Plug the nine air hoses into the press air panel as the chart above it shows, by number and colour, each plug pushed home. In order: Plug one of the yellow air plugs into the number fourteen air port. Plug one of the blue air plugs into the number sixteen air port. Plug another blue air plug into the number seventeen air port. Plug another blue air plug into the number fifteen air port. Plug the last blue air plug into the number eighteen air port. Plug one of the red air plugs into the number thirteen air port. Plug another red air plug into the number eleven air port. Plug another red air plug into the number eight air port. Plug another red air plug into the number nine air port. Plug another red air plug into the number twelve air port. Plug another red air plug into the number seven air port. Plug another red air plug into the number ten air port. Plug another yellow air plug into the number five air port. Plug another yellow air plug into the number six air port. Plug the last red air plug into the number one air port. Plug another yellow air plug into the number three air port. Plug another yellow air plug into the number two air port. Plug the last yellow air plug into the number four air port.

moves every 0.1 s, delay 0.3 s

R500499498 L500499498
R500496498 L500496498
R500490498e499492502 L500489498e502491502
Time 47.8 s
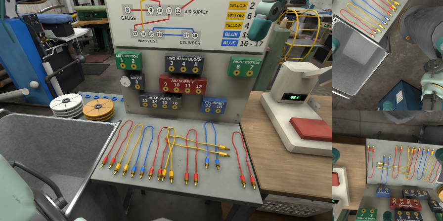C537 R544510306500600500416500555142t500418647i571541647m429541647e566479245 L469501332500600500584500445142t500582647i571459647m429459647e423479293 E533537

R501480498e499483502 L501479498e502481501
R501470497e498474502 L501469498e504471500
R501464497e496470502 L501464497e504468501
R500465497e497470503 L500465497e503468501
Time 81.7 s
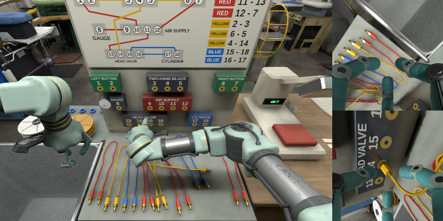C540 R475632368484554583466576444043t500472646i525514646m474515646e554588317 L430609322487599505407486535027t500522646i519490646m481490646e375544287 E500540

R577470455477517507500t500505500i495497500m505497500 L515497500499490499500
R579471456477518507500m505497500 L531497501498479497500
R581474458476520506500t500504499i495497498m505497498 L553497504496465496500
R583476460476521505500t500510496i487493494m513493494 L569499505494454495500
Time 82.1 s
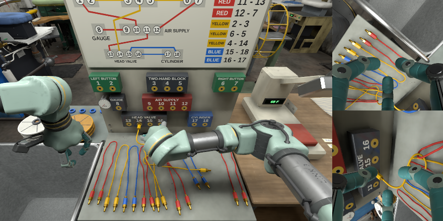C540 R494623353488568572453560435036t500475647i522513647m477514647e571585317 L429609322487599505407486534027t500522646i519490646m481490646e375544287 E500540

R585479463475522504500t500500501i500500501m501500500 L581503507493446496500
R586481465475523503500t500497501i504502502m497502502e569459467 L587508508492442496500
R587483467475525502500e570467459 L589515508490440498500
R588486469476526501500 L588521508489440500500
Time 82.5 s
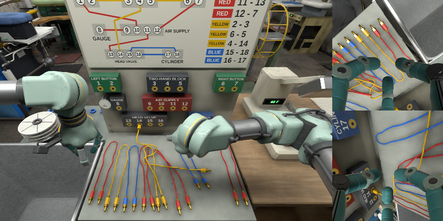C540 R518616340495583556437540434020t500481645i515509645m484509645e591572314 L442609323490599498401490507027t500522646i519490646m481490646e384540297 E500540

R588489473477527499500 L585527509488442502500
R586492477478526498500 L582533510488444503500
R575496482480523497500 L580539511487446505500
R561497486483519497500 L578544511486447506500
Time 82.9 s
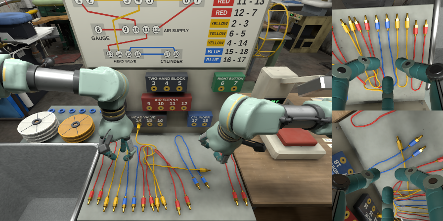C540 R544611329503594533420523444026t500479646i518510646m482511646e611560303 L468613325498599484415490449027t500522646i519490646m481490646e405536311 E500540

R539498491489513498500 L576549512486449507500e575543517
L574552512486451508500e573558512
L570554512486454509500e570572505
L565553510485458510500e567581496
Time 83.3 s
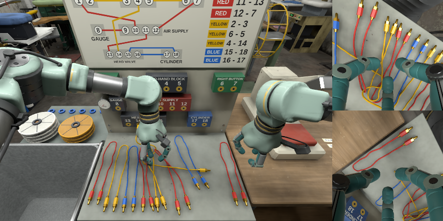C540 R568610323511599511409514462027t500479646i519511647m482511646e625555288 L493624329505596472457477413027t500522646i519490646m481490646e428542320 E500540

L555548508487464509500e560577489
L543541505489471508500e552566484
L527528502493481505500
hold
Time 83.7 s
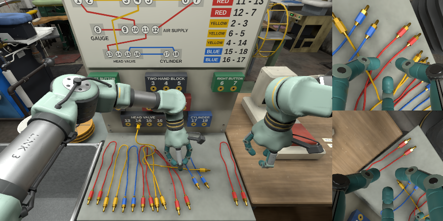C540 R573610322512599505407513467027t500479646i519511647m482511646e627554285 L515639332513591462506461408027t500522646i519490646m481490646e450559323 E500540

L503505499499495501500
hold
hold
hold
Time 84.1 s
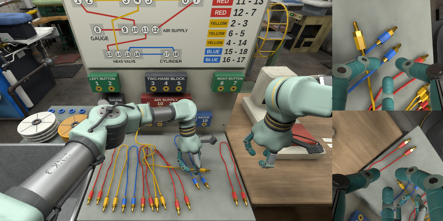C540 R573610322512599505407513467027t500479646i519511647m482511646e627554285 L527650334517588456532453418027t500522646i519490646m481490646e463576319 E500540

hold
hold
L498499499
R498498498
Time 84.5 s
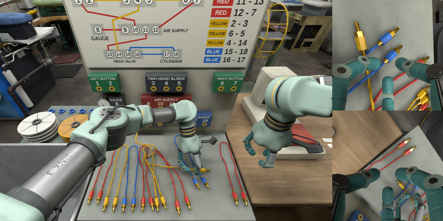C540 R573610322513599505407513467027t500479646i519511647m482511646e627554285 L527651334517588456533453418027t500522646i519490646m481490646e463576319 E500540

hold
hold
hold
hold
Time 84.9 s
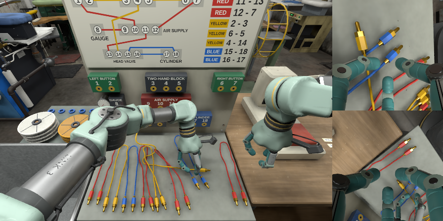C540 R573610322512599505407513467027t500479646i519511647m482511646e627554285 L527651334517588456533453418027t500522646i519490646m481490646e463576319 E500540

L500503488495496497500t500499500i498500500m502500500e496514498
L501508480490492495500t500494498i492504497m508504497e489526495
L501514477488491494500t500499499i498501499m502501499e489531493
L501516482490493495500t500494498i492505497m508505497
L500516488t500501501i500500501m500500501
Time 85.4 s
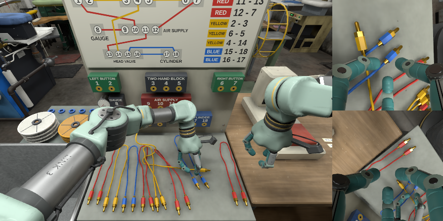C540 R573609321512599505407513467027t500479646i519511647m482511646e627554285 L527651333519587455534451420025t500521646i518490646m482490646e463577319 E500540

L500515493497498498500t500495498i494504497m506504497
L500513496t500503502i505497503m495497503
L499510498
L499507498i506496503m494496503
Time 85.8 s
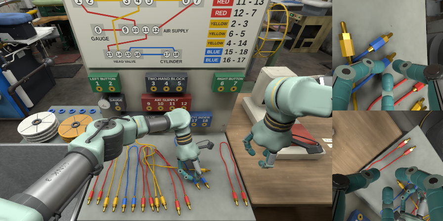C540 R573610321513599505407513467027t500479646i519511647m482511646e627554285 L528656328527581448537442428014t500517645i512493644m488493644e460585317 E500540

hold
hold
R498499499
hold
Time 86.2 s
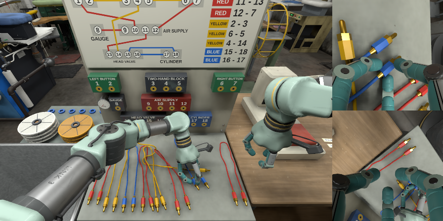C540 R573610322512599505407513467027t500479646i519511647m482511646e627554285 L528660328527581448537441428021t500519647i516492646m484492646e460588316 E500540

Lt500495500i496501501m504501501
hold
Lt500495500m502499501
Lt500495500i501498500m499497500
Lt500496498i494501497m507501497
